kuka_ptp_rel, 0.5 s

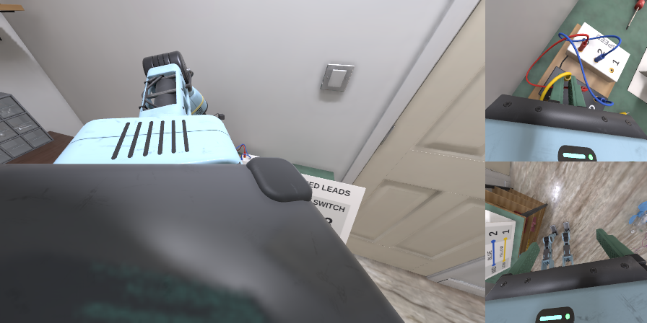R joints -16 147 45 116 -49 70 -124, 389 -187 361, 0 0 -100, 0 -100 0, 110. L joints 10 108 -75 70 -145 -53 -126, 215 751 107, 56 -18 -81, -28 -96 2, 10. Torso joints 481. Base. Head 72 42. Camera 86 79 609, 23 71 -67, 95 -31 0

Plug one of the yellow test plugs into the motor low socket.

L: PTP_REL {A1 -0.01, A2 -1.35, A3 0.73, A4 -0.70, A5 -0.32, A6 1.15, A7 -0.83}
L: GRIP(0.0)
